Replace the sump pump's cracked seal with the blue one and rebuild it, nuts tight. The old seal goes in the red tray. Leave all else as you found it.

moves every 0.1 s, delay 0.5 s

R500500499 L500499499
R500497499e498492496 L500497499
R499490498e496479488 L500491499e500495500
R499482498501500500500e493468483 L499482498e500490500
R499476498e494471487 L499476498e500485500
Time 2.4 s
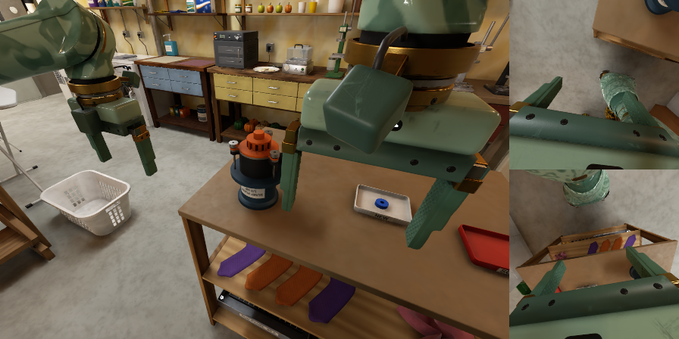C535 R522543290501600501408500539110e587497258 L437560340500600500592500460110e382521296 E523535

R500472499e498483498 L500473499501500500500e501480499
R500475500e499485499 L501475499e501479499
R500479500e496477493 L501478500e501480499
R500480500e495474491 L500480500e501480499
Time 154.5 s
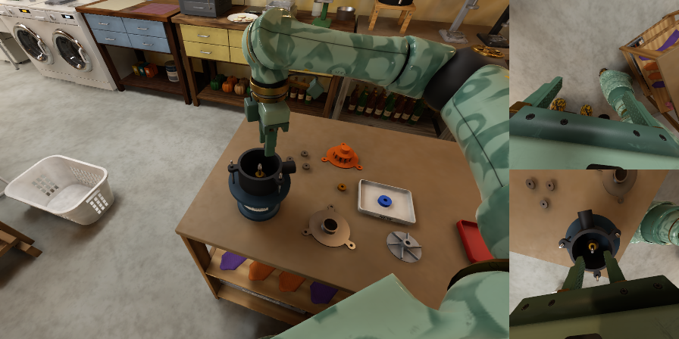C548 R505586345502600501522500403036e575538330 L372556274500600499592500538110e367520205 E477548

R500504499
R501508499
R501515500
R500520500
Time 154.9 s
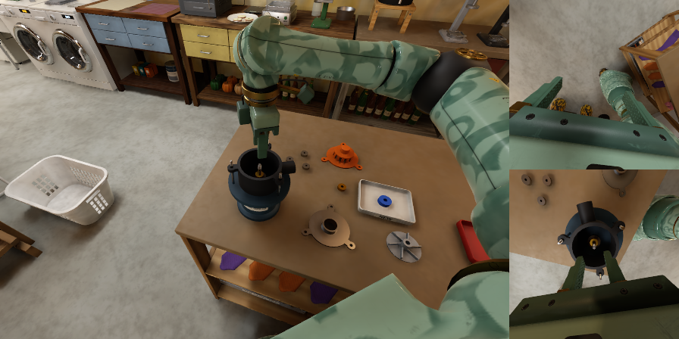C548 R502588346501600500520500402036e573539331 L372556274500600499592500538110e366520205 E477548

R500525500
R500526500
R500526500
R500525500
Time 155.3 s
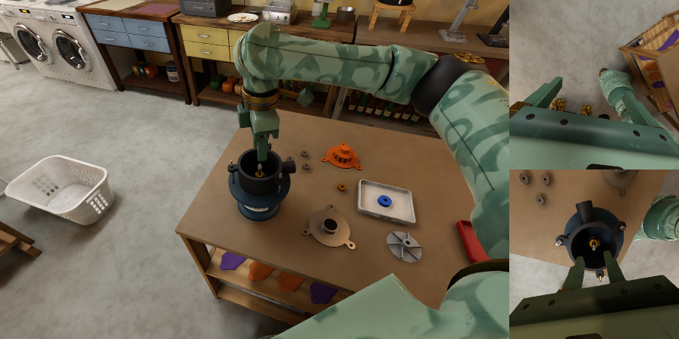C548 R502591346501600501520500402036e573541331 L372556274500600499592500538110e366520205 E477548

R500522500
R500517500
R501511500
R501506500
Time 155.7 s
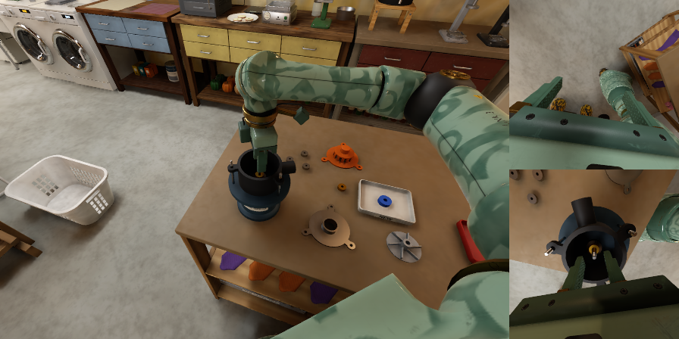C548 R502601346501600500520500402036e573547330 L372556274500600499592500538110e366520205 E477548

hold
R500500499
R500499499500500500464
hold
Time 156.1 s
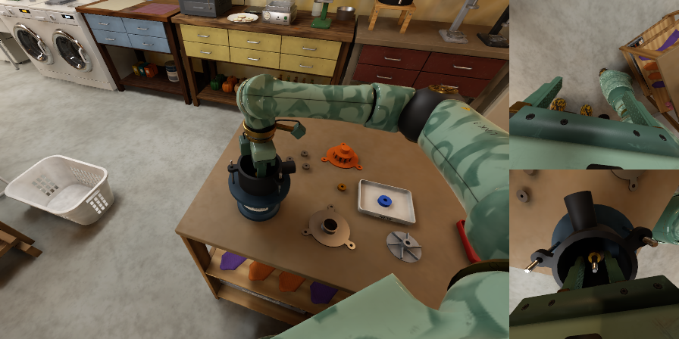C548 R502610346501600500520500402036e573552329 L372556274500600499592500538110e366520205 E477548

hold
hold
hold
hold
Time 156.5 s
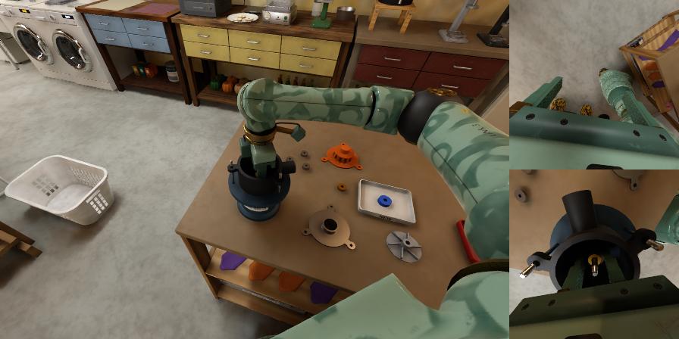C548 R502611346501600500520500402036e573553329 L372556274500600499592500538110e366520205 E477548

R500496500
R500491500
R500481500
R500471500
R501462499
R501457500
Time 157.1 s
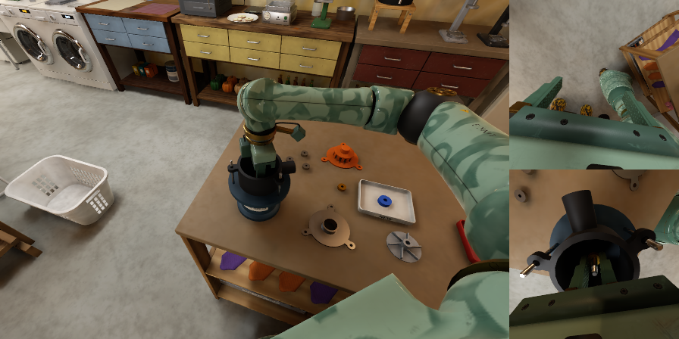C548 R502611346501600500520500402019e573553329 L372556274500600499592500538110e366520205 E477548

R505460501
R512467504
R524480510
R536493515500500500500
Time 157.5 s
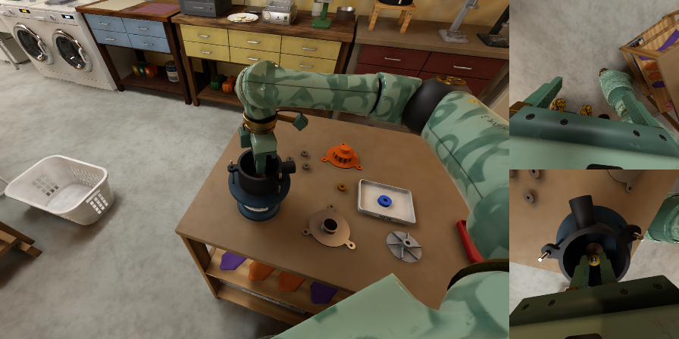C548 R502602346501600500520500402019e573549330 L372556274500600499592500538110e366520205 E477548

R546505520
R551514522
R552522522
R551528522
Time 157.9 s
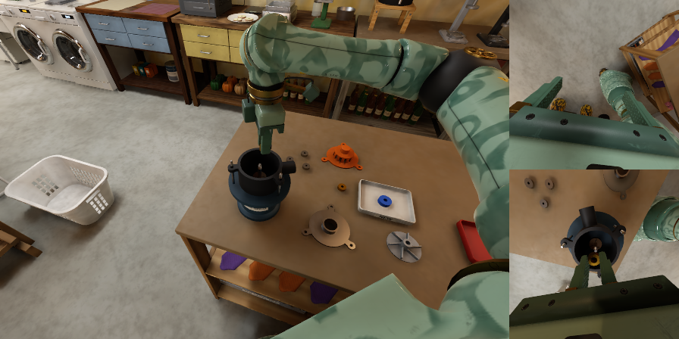C548 R506586347501600501520500402019e575539330 L372556274500600499592500538110e367520205 E477548

R547534521501500500500
R543539519
R538545516
R533549515
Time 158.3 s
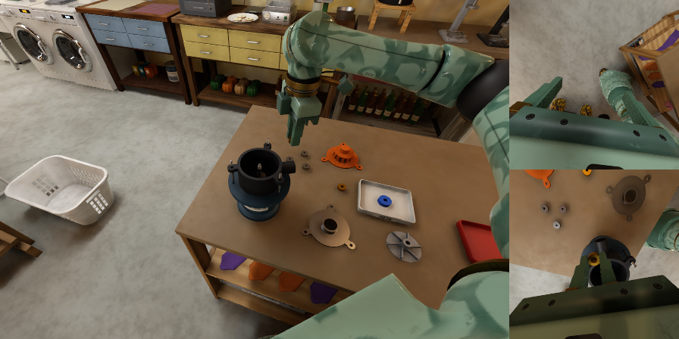C548 R525590356501600500520500402019e589540325 L372556274501600500592500538110e366520205 E477548

R526554512
R519556509
R511553506
R506547503
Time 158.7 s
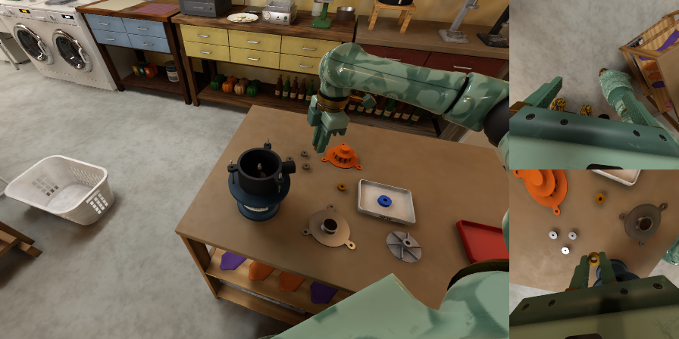C548 R543603363501600500520500402019e600547318 L372556274500600500592500538110e366520205 E477548

R502535501
R499523500
R498512500
R499506499
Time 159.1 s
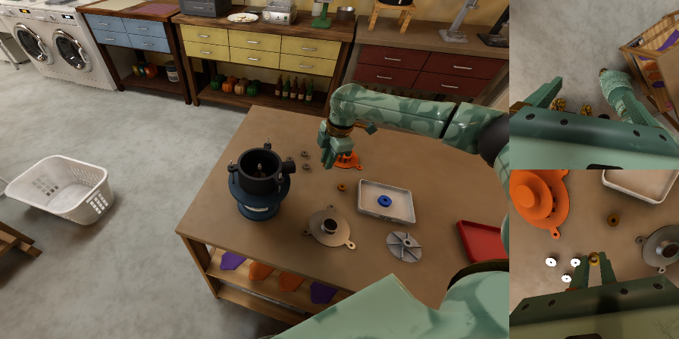C548 R556628368501600500520499402019e601555315 L372556274500600500592500538110e366520205 E477548

hold
hold
hold
R499501499500501500515
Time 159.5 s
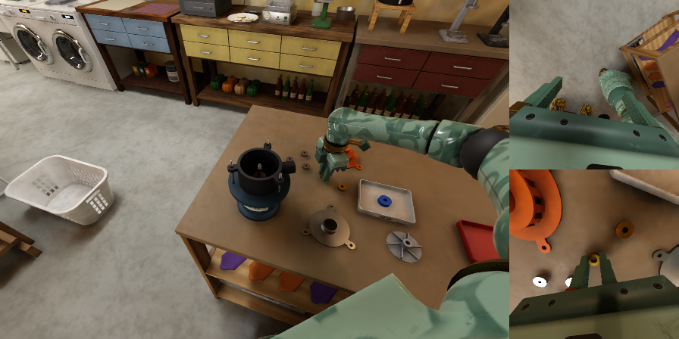C548 R557642369501600500520500402019e598562315 L372556274500600500592500538110e366520205 E477548

hold
hold
R500500500
R500498500
R500494499
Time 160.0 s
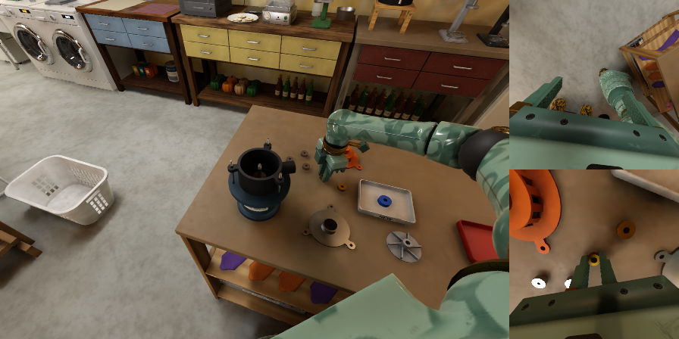C548 R557642369501600501520500402019e598562315 L372556274500600500592500538110e366520205 E477548

R499485499
R499473499
R496460498500499500514
R491449495
R485445492
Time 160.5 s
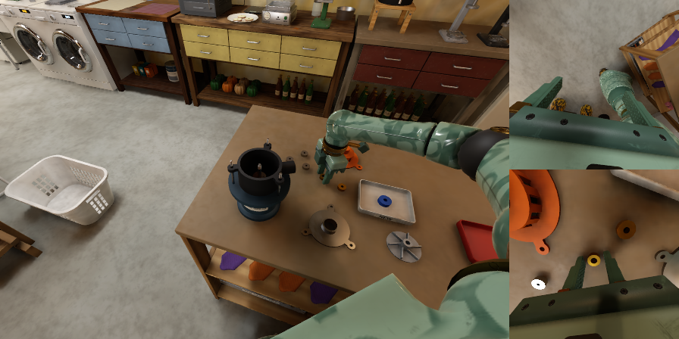C548 R557643369501600501520500402034e598562315 L372556274500600499592500538110e366520205 E477548

R478445489
R471447486
R464451484499500500500
R459456482
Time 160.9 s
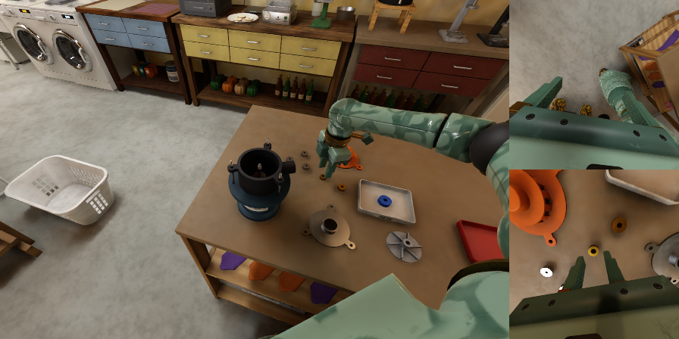C548 R556632369501600501520501402040e601558314 L372556274500600499592500538110e366520205 E477548

R455460480
R452465478
R449471477
R449478477
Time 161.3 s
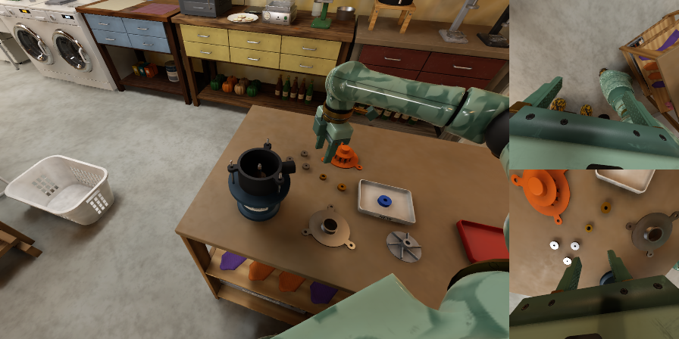C548 R547609365501600502520501402048e601550316 L372556274500600499592500538110e366520205 E477548

R452485478499500500500
R459494481499500500500
R469503486
R481508492
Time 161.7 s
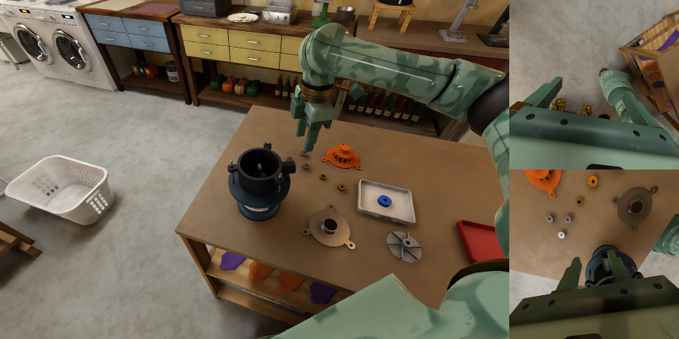C548 R528592357501600502520501402048e592544323 L372556274500600499592500538110e366520205 E477548

R491508496
R497505498
R499502499
hold
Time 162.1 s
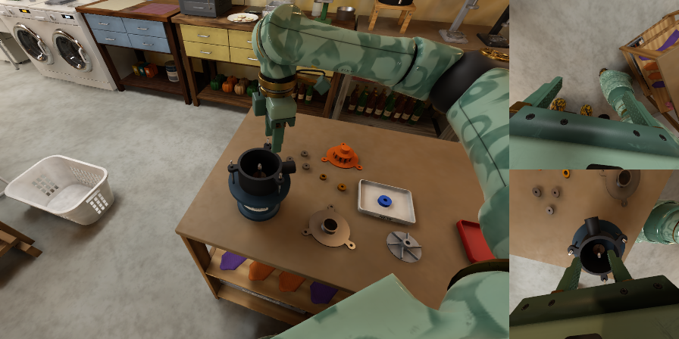C548 R508585348501600501520501402048e577539330 L372556274500600499592500538110e367520205 E477548

hold
hold
R501504500
R501509499
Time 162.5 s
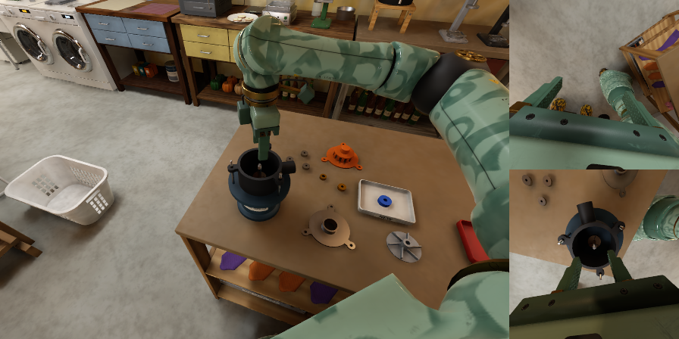C548 R502588346501600501520500402048e573540331 L372556274500600499592500538110e366520205 E477548

R500517500
R500523500
R500528500
R501529500
R500529500
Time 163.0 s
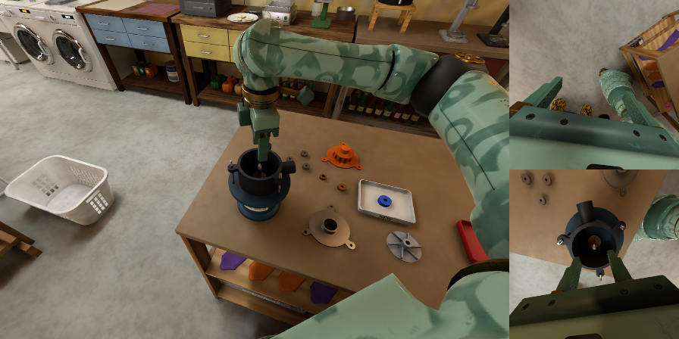C548 R502590346501600501520501402048e573541331 L372556274500600500592500538110e366520205 E477548

R500528500
R500525500
R501520500
R501513499
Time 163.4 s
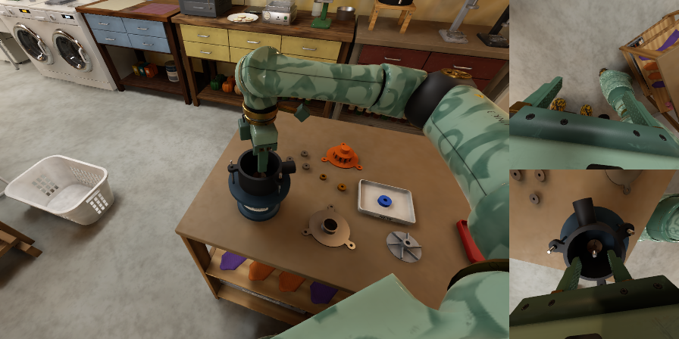C548 R502600346501600500520500402048e573546330 L372556274500600499592500538110e366520205 E477548

R500507499
hold
hold
R501499500500500500460
